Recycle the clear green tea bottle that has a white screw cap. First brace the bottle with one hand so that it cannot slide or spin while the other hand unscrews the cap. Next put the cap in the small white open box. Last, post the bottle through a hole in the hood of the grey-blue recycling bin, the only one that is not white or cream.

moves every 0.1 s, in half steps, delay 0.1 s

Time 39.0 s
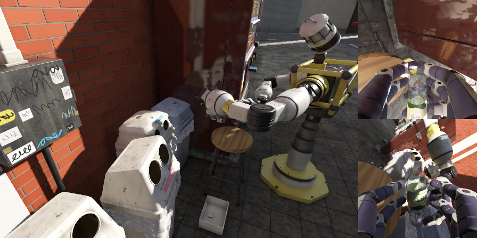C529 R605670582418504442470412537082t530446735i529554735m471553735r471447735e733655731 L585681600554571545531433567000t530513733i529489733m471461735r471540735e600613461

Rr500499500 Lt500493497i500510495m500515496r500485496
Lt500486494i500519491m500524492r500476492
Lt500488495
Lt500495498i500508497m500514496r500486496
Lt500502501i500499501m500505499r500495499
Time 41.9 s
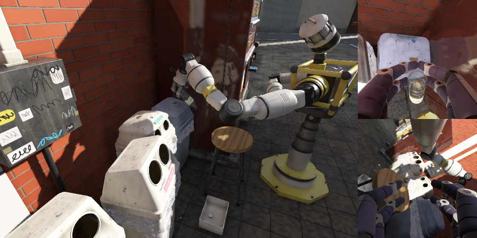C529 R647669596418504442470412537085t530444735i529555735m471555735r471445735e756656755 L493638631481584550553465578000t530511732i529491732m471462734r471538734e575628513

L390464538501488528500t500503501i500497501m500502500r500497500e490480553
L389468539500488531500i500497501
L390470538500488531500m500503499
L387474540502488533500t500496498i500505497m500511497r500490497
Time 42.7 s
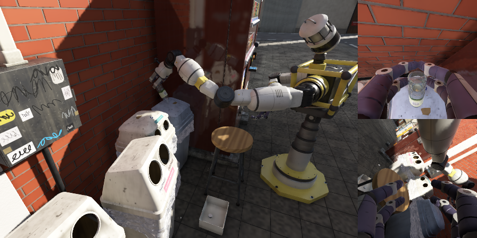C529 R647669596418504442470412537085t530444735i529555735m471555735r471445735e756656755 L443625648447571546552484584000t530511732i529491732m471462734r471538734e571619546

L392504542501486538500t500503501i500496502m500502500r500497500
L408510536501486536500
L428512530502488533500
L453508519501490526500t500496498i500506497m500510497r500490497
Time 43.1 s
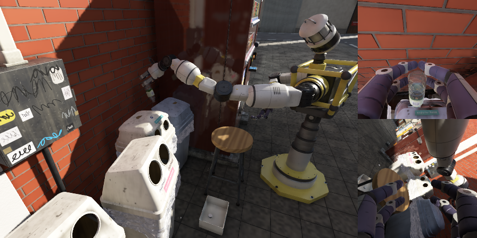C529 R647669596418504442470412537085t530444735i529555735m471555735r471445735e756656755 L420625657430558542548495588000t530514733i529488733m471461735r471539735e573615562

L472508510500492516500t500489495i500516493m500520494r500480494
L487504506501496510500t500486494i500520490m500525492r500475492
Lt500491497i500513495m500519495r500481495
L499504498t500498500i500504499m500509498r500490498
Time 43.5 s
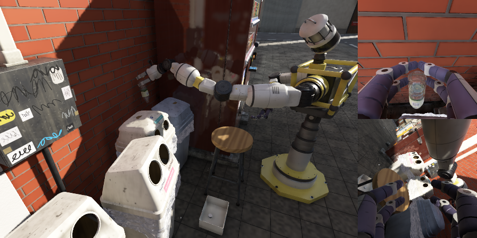C529 R647669596418504442470412537085t530444735i529555735m471555735r471445735e756656755 L412625660422549538544500590000t530511732i529491732m471462734r471538734e573618566

Lt500503501i500497501m500502500r500497499
Li500497501r500497499
hold
Lt500496498i500506497m500510497r500490497
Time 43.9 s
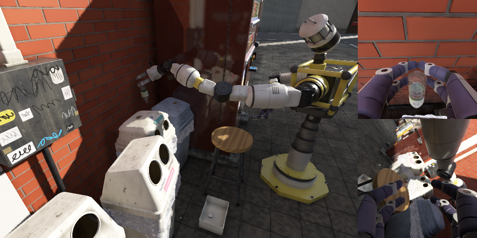C529 R647669596418504442470412537085t530444735i529555735m471555735r471445735e756656755 L412626659421548538544500590000t530513733i529488733m471461735r471539735e573618566

Lt500489495i500515493m500520494r500480494
Lt500486494i500520490m500525492r500475492
Lt500491497i500513495m500519495r500481495
Lt500498500i500504499m500509498r500490498
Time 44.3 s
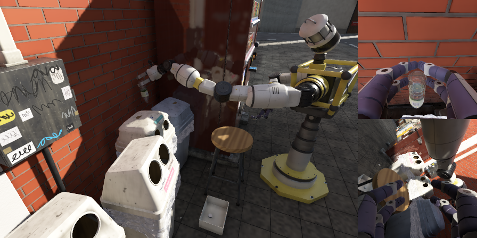C529 R647669596418504442470412537085t530444735i529555735m471555735r471445735e756656755 L412626659421548538544500590000t530511732i529491732m471462734r471538734e573618566

Lt500503502i500497502m500502500r500497500
Lt500503501i500497501
hold
Lt500496498i500506497m500510497r500490497
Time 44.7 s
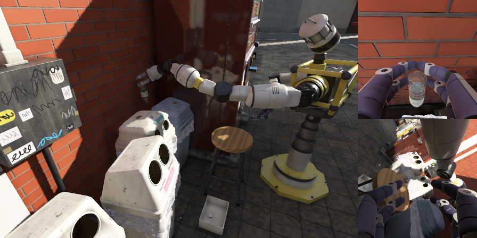C529 R647669596418504442470412537085t530444735i529555735m471555735r471445735e756656755 L412626659421548538544500590000t530514734i529488733m471461735r471539735e573618566

Lt500489495i500516493m500520494r500480494
Lt500486493i500520490m500525492r500475492
Lt500491496i500512494m500519495r500481495
L500500500t500498499i500503499m500510498r500490498
Lt500503501i500496502m500502500r500498500
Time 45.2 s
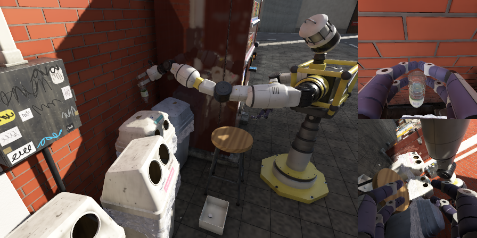C529 R647669596418504442470412537085t530444735i529555735m471555735r471445735e756656755 L412626659421548538544500590000t530511732i529491732m471462734r471538734e573618566

Lt500503501
Lr500497499
Lt500496498i500506497m500510497r500489497
Lt500489496i500516493m500520494r500480494
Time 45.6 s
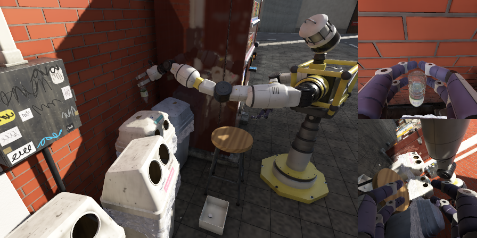C529 R647669596418504442470412537085t530444735i529555735m471555735r471445735e756656755 L412626659421548538544500590000t530513733i529489733m471461734r471539735e573618566

Lt500486494i500520490m500525492r500475492
Lt500491497i500513495m500518495r500481495
Lt500498500i500504499m500509498r500490498
Lt500503501i500497501m500502499r500497499
Li500497501m500502500
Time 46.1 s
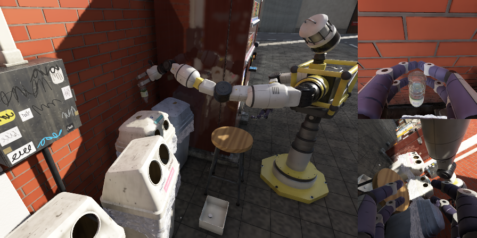C529 R647669596418504442470412537085t530444735i529555735m471555735r471445735e756656755 L412626659421548538544500590000t530511733i529490733m471462734r471538734e573618566

Lt500502500r500497499
Lt500496498i500506497m500511497r500490497
Lt500489495i500516493m500520494r500481494
Lt500486494i500520490m500525492r500475492
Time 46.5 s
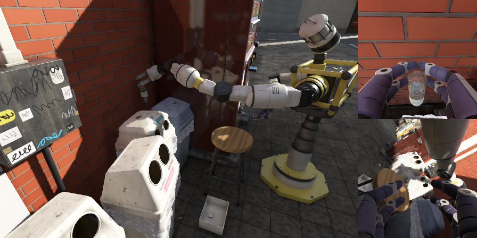C529 R647669596418504442470412537085t530444735i529555735m471555735r471445735e756656755 L412626659421548538544500590000t530513733i529489733m471461734r471539734e573618566

Lt500492496i500513494m500519495r500482495
Lt500498499i500504498m500510498r500491498
Lt500503501i500497501m500502500r500498500
Lt500503501i500496501
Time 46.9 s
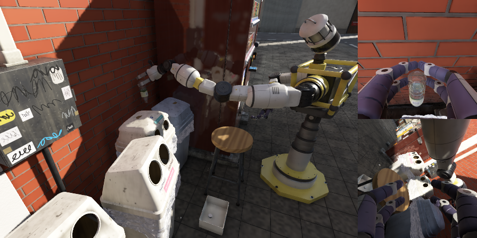C529 R647669596418504442470412537085t530444735i529555735m471555735r471445735e756656755 L412626659421548538544500590000t530512732i529490732m471462734r471538734e573618566

hold
Lt500496498i500506498m500510497r500490497
Lt500489496i500516494m500520495r500480495
Lt500485494i500521491m500525492r500475492
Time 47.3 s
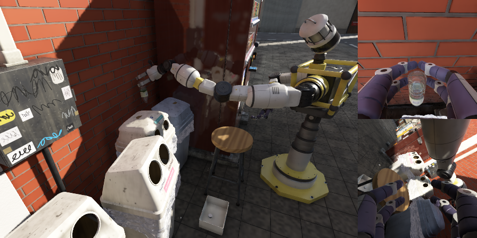C529 R647669596418504442470412537085t530444735i529555735m471555735r471445735e756656755 L412626659421548538544500590000t530512732i529490732m471461734r471539734e573618566

Lt500491497i500512495m500519495r500481495
Lt500498500i500504499m500510498r500491498
Lt500503501i500497501m500502500r500498500
Li500497501
Lt500502500m500503499
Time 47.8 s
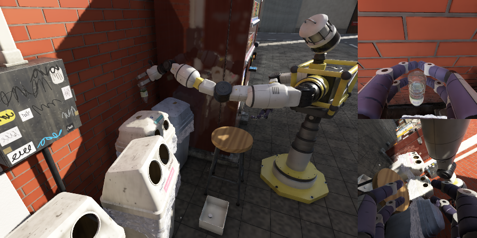C529 R647669596418504442470412537085t530444735i529555735m471555735r471445735e756656755 L412626659421548538544500590000t530512733i529490733m471462734r471539734e573618566

Lt500496498i500506497m500510497r500489497
Lt500489495i500515493m500520494r500480494
Lt500486494i500520490m500525492r500475492
Lt500491497i500512495m500519495r500481495
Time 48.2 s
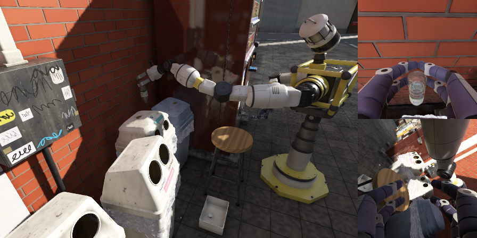C529 R647669596418504442470412537085t530444735i529555735m471555735r471445735e756656755 L412626659421548538544500590000t530512732i529490732m471462734r471539734e573618566

Lt500498500i500504499m500509498r500490498
Lt500503502i500497502m500502500r500498500
Lt500503501i500497501
Lr500497499
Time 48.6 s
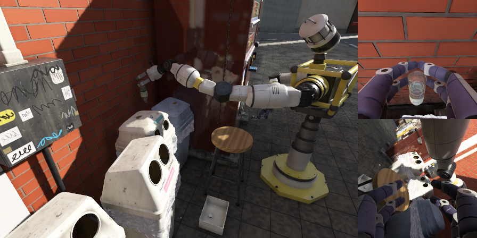C529 R647669596418504442470412537085t530444735i529555735m471555735r471445735e756656755 L412626659421548538544500590000t530513733i529489733m471461734r471539735e573618566

Lt500496498i500506497m500510497r500489497
Lt500489495i500516493m500520494r500480494
Lt500486493i500520490m500525492r500475492
Lt500491496i500512495m500518495r500481495
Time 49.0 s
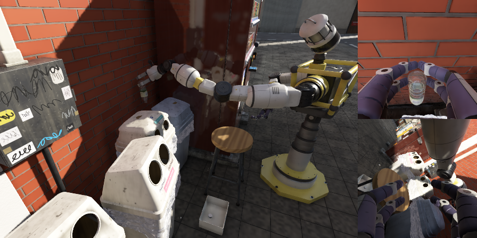C529 R647669596418504442470412537085t530444735i529555735m471555735r471445735e756656755 L412626659421548538544500590000t530511732i529491732m471462734r471538734e573618566

Lt500498499i500503499m500509498r500490498
Lt500503501i500496502m500502500r500497500
Lt500503501
Li500497501
Lt500496498i500506497m500510497r500490497
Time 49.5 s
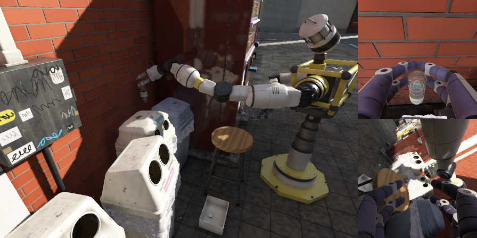C529 R647669596418504442470412537085t530444735i529555735m471555735r471445735e756656755 L412626659421548538544500590000t530514733i529488733m471461735r471539735e573618566

Lt500489495i500516493m500520494r500480494
Lt500485494i500520491m500525492r500475492
Lt500491497i500512495m500519495r500481495
Lt500498500i500504499m500510498r500490498
Lt500503501i500497501m500502499r500498499
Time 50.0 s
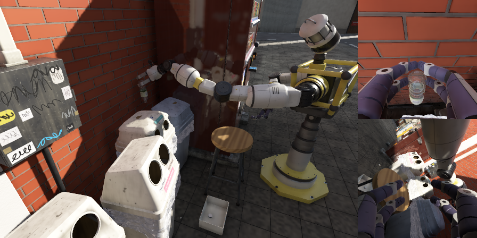C529 R647669596418504442470412537085t530444735i529555735m471555735r471445735e756656755 L412626659421548538544500590000t530511732i529491732m471462734r471538734e573618566

Li500497501
Lt500502500m500503499r500497499
Lt500496498i500506498m500510498r500489498
Lt500489496i500515493m500520495r500480495
